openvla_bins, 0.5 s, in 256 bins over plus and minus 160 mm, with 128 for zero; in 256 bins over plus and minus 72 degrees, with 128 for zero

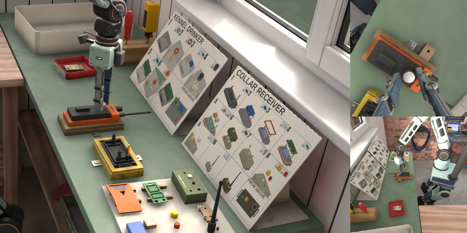R -212 -47 1664, -13 86 49, 29 -44 85, 34. Base. Camera 1697, 13 -86 -49

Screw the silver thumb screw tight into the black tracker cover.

129 128 128 138 65 92 63 128 128 128
